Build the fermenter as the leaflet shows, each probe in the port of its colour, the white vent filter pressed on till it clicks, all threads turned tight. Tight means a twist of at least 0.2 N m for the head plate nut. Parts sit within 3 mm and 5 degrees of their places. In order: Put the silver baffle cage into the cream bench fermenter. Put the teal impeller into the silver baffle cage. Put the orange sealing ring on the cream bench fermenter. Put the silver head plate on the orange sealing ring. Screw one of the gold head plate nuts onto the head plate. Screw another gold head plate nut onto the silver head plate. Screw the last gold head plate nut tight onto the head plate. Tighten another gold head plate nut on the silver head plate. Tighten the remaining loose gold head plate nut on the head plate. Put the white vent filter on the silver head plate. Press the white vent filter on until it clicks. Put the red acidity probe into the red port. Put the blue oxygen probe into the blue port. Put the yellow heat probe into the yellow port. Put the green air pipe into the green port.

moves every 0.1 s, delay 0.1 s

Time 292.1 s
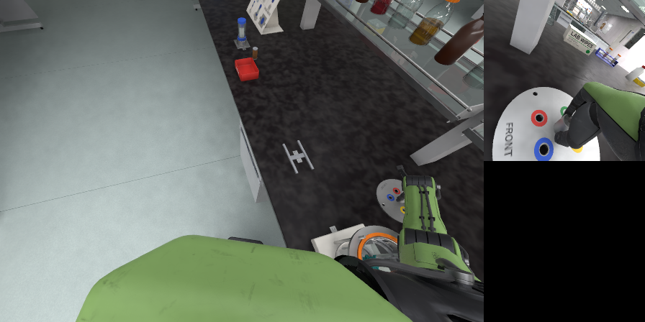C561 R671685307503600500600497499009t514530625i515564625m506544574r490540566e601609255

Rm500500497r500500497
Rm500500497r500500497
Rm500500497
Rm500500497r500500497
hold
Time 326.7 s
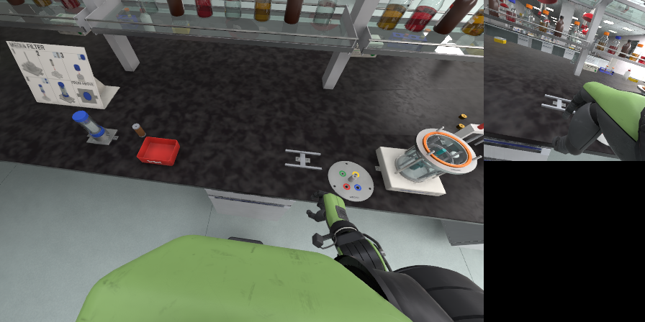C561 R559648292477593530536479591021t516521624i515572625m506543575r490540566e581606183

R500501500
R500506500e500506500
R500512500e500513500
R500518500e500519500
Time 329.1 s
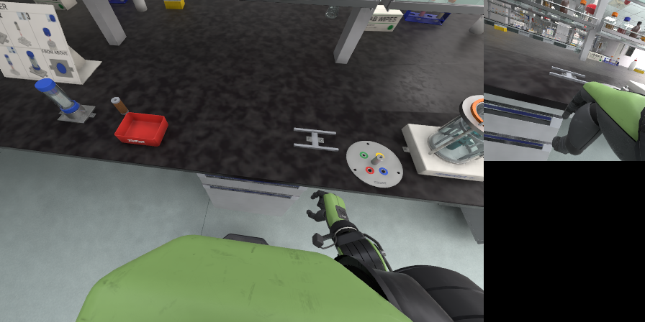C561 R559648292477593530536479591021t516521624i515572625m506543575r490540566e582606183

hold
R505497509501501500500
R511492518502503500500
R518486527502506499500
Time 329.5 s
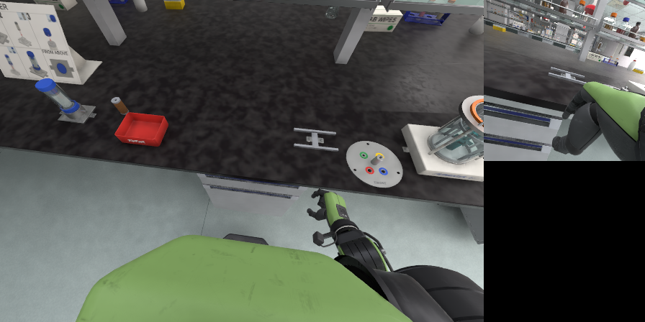C561 R560647294478592532537478590021t516521624i515572625m506543575r490540566e582607184

R524483532502508498500
R530482535500512497500
R535485534498516496500
R536487530496519497500
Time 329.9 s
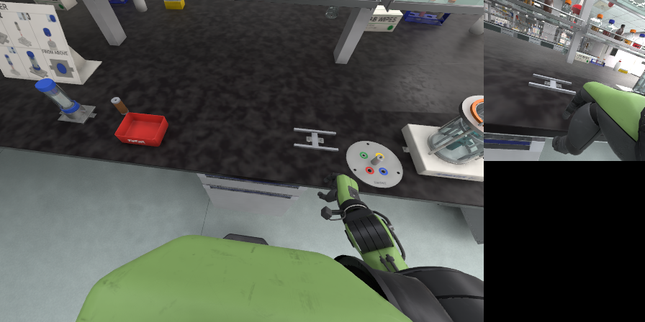C561 R571641306485592535548476584021t516521624i515572625m506543575r490540566e590610196

R536489527495519497500
R536490525494519497500
R537490523493519498500
R537489520493518498500
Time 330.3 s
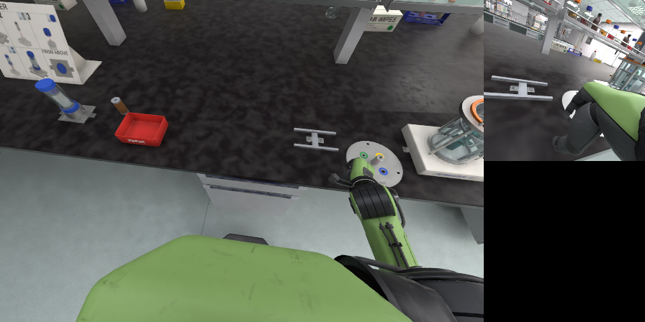C561 R586637317497595530568480570021t516521624i515572625m506543575r490540566e590618213

R538488518493518499500
R538487517492518499500
R538486516492518500500
R538486515491517500500
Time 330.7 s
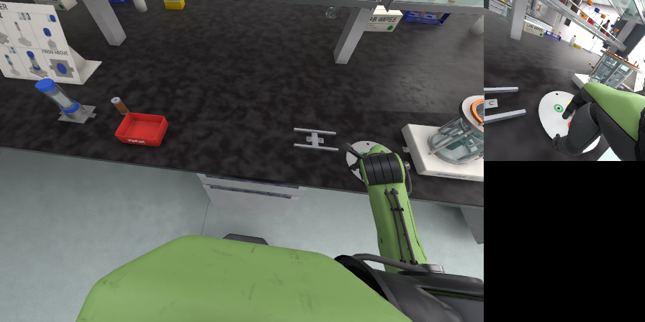C561 R601633324504598520584486553021t516521624i515572625m506543575r490540566e591620232

R539485513491517501500
R537485510492516502500
R533487508493515502500
R527490505494511502500
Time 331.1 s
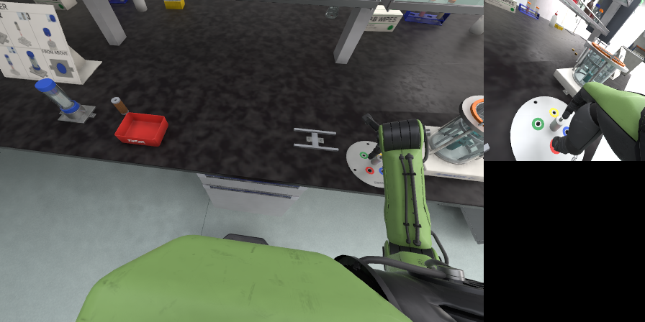C561 R616627329505600507594493533021t516521624i515572625m506543575r490540566e594616249

R520492503495508501500
R511495500
R504498499499502500500
R501500499
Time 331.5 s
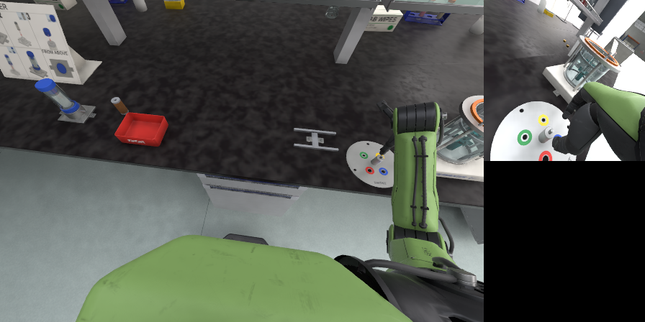C561 R623625330503600501597497524021t516521624i515572625m506543575r490540566e597612257

hold
B501500500
B508500500
B517500500
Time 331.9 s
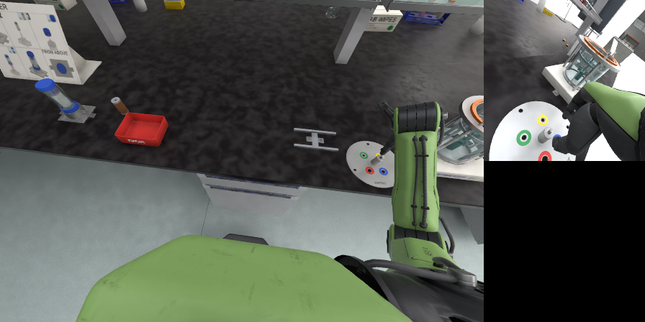C561 R623625330503600501597497523021t516521624i515572625m506543575r490540566e597611258

B522500500
B516500500
hold
hold
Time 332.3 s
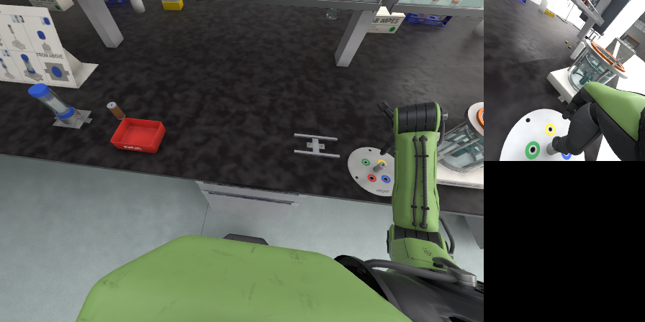C561 R623625329503600500597497523021t516521624i515572625m506543575r490540566e597611256

hold
hold
hold
R501508496500502500500
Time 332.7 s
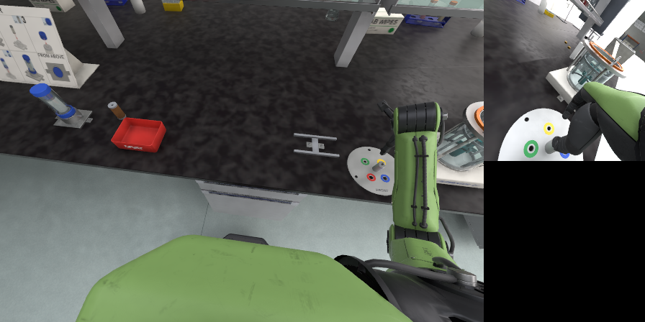C561 R623625330503600501597497523021t516521624i515572625m506543575r490540566e597611257

R501515489500503500500
R501520486500504500500
R502521488500503500500
R501522492500501500500
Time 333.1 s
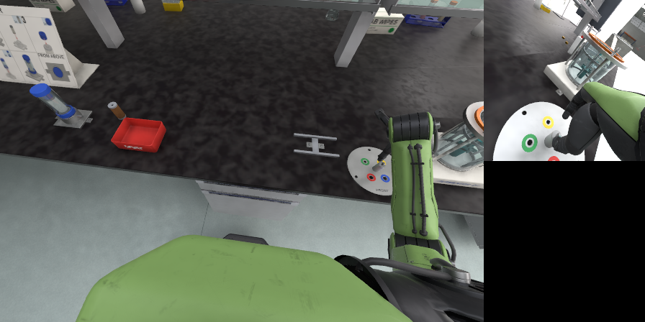C561 R623631326503600500598497519021t516521624i515572625m506543575r490540566e597613254

R501522497500498500500
R500522499500496500500
R500522500500495500500
R499519500500495500500
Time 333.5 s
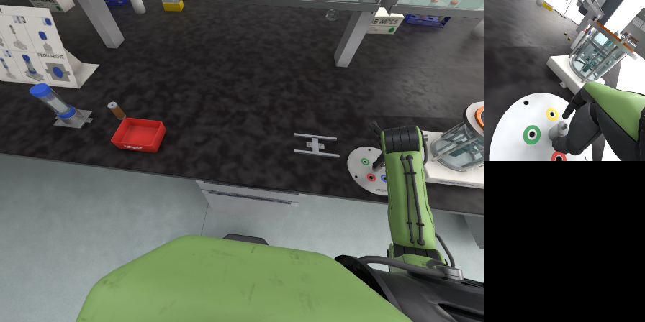C561 R624640324503600500597497522021t516521624i515572625m506543575r490540566e596615248

R499515500500496500500
R499508500
hold
R500503500
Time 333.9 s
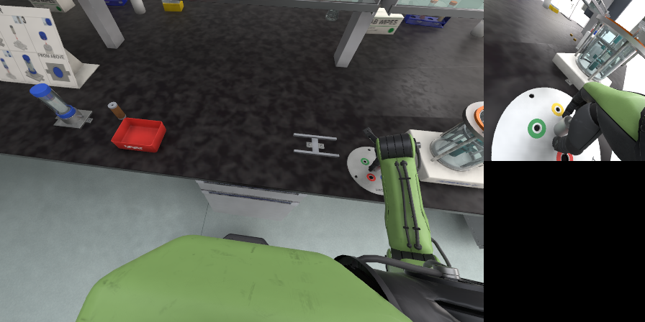C561 R624644325503600501596497527021t515522624i515572625m506544574r490540566e595616246

hold
Rt500499501
R501503499
R501503498t500499501
hold
Rt500498501
hold
Rt500497500m501499500
Rt500496500
R502503497499499499500
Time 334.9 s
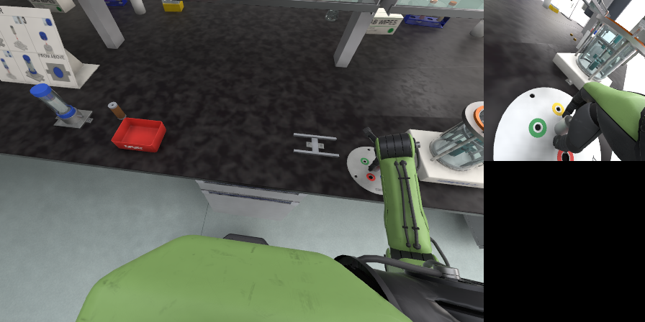C561 R623644325503600501596497527019t515524624i515572625m506544575r490540566e595617247

R503503496t500496501m500498500
Rt500495501
R503503497499500499500
Rt499495501
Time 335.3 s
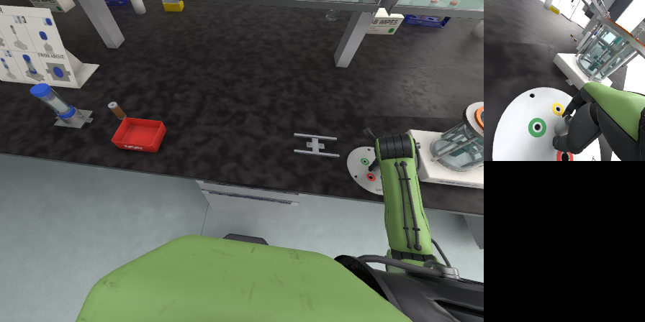C561 R623644325503600501596496527020t516523624i515572625m506544574r490540566e595616246

R502503497
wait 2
R503503496t499494500
hold
Rt498494500
R502503496m499499500
Rt497495501
Rt498499501i500497500m499500500
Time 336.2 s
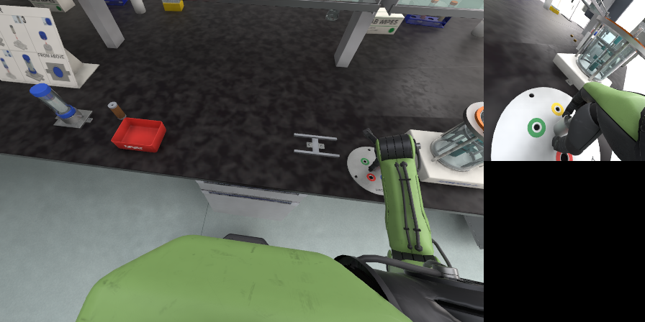C561 R623644324504600501596496527020t516522624i515572625m506543574r490540566e595616245

Rt499502500i500496500m500501500
Rt499503500
Rt499504500i500496500
Ri499496500
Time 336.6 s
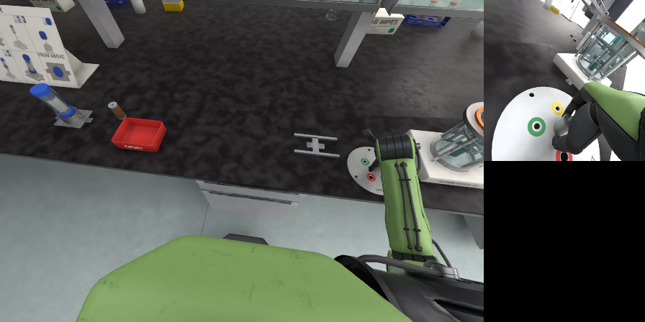C561 R623644324504600501596496527018t517523624i515569625m506543574r490540566e595616245

hold
Rt498504500i500496500
Rt498504500i500495500
Rt498505500
Rt498506500i500500499
Ri500501500
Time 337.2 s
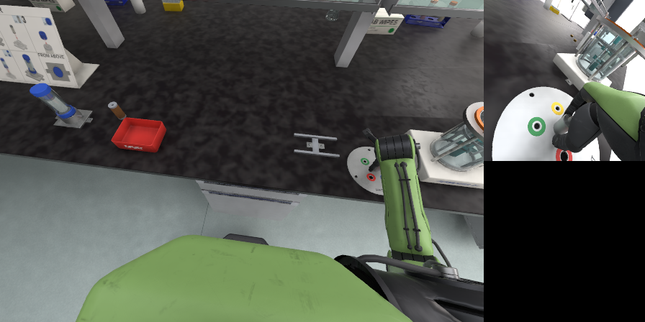C561 R623644324504600501596496528014t516525625i515565626m506543574r490540566e595616245

Rt498507500
Rt499507499
Rt499508499
Rt499508499
hold
Rt500508498i501491498
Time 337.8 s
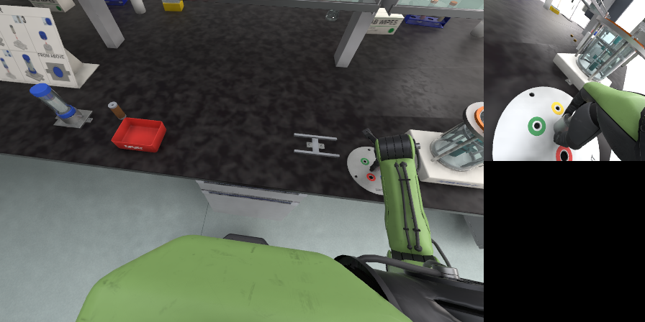C561 R623644324504600501596496528010t516530625i515567626m506544574r490540566e595616245

Rt502522492i504477492m500500497r500500498
Rt503534484i506466484r500500497
Rt504537482i507464482m500500497
Rm500500497r500500497
Rm500500497r500500497
Rm500500497
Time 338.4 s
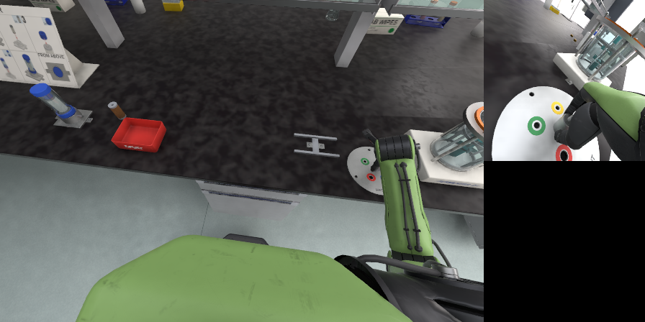C561 R623644324504600501596496528007t516532624i515563625m506544570r490540562e595616245

Rm500500497r500500497
hold
Rm500500497r500501497
R504501498
R504499498499501500500m500500497
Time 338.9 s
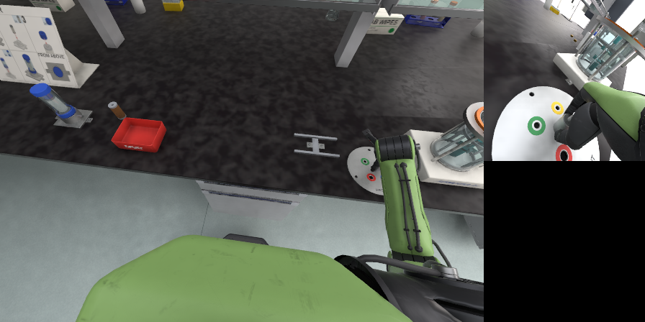C561 R623644324504600501596496528007t516532624i515563625m506544567r490541558e596616244

R504497498499502500500r500501499
R503495499500502500500
R502493499500502500500m500501498r500501499
R501491499
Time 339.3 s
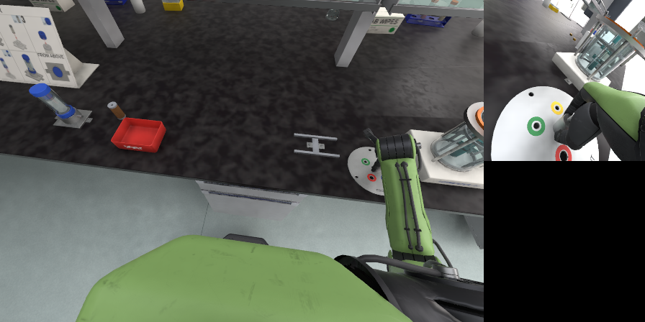C561 R623644323504600500596497526007t516531624i515563625m506544564r490542557e595616244

R501489500501502499500
R500487500501502499500
R498484500
R497484500500502500500
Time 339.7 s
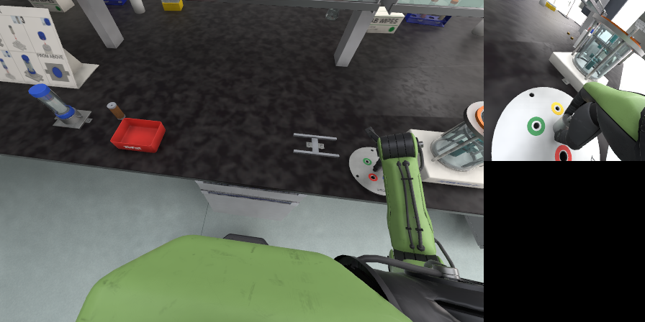C561 R624643323504600500597496524008t516531624i515563625m506545562r490542556e595616245

R498479501501502500500
R498481501501502500500
R499484501
R498490499500501500500
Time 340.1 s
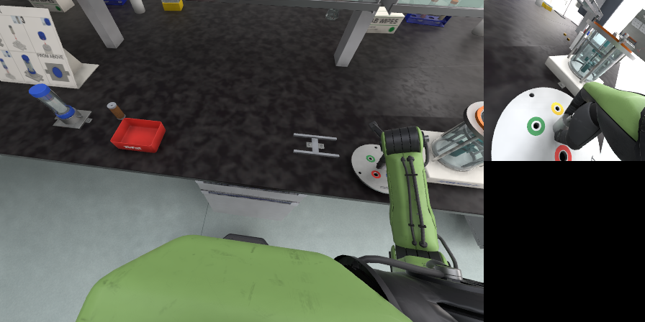C561 R624637323504600500598496521008t516531624i515563625m506545562r490542556e596614247

hold
hold
R498494500
hold
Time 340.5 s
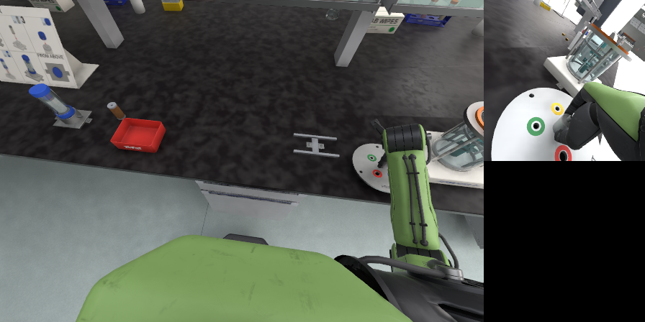C561 R624636323504600499598496520008t516531624i515563625m506545562r490542556e596614247

hold
hold
R498493499
R497493499
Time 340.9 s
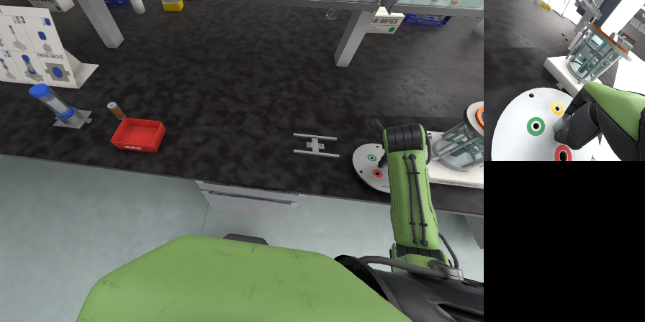C561 R624636323504600499598496520008t516531624i515563625m506545562r490542556e596614248

hold
hold
hold
R498492502
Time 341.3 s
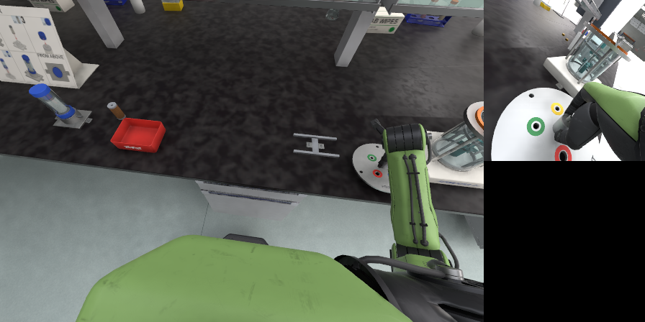C561 R623636323504600499598496520008t516531624i515563625m506545562r490542556e597614248

R498489504501500500500
R498486507502500500500
R498484509502500501500
R498481511503500501500
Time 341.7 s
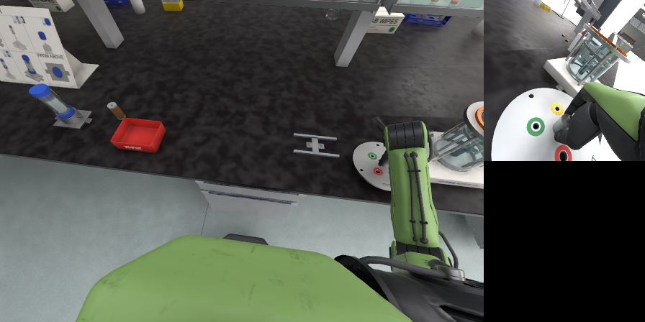C561 R624634324504600500598496520008t516531624i515563625m506545562r490542556e596614249

R499478513
R499477513502500501500
R500477513502500501500
R500478511502499500500
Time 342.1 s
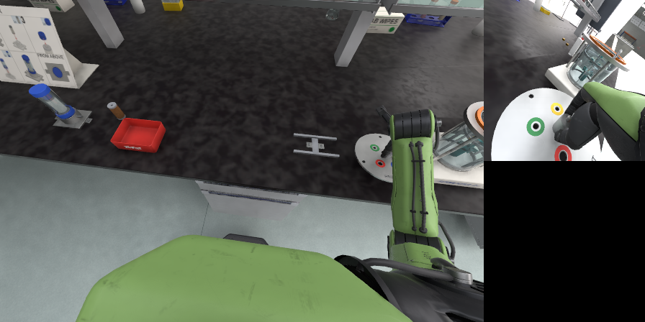C561 R624628329503600503598497520008t516531624i515563625m506545562r490542556e596612255

R500480508
R500483506501499500500
R499486504
R499489502
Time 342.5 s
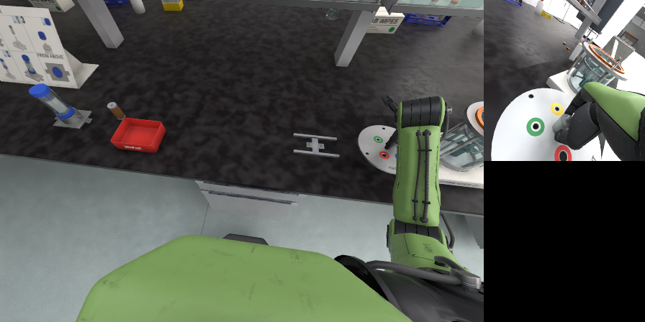C561 R625623333502600504598497521007t516531624i515563625m506545562r490542556e596610260

hold
hold
R498494499
hold
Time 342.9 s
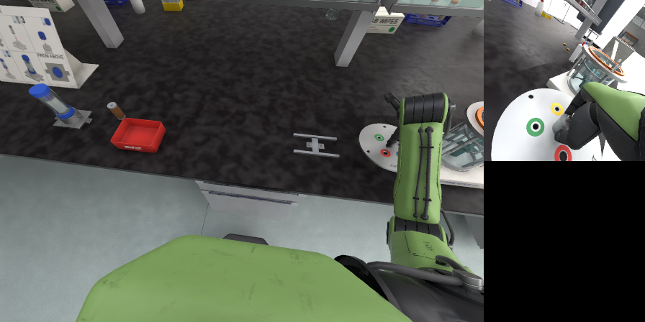C561 R625621334502600505598497521007t515531624i515563625m506545562r490542556e596609261

R498491501
R499488503t505537482r500501500
R500483505500499500500
R501480506
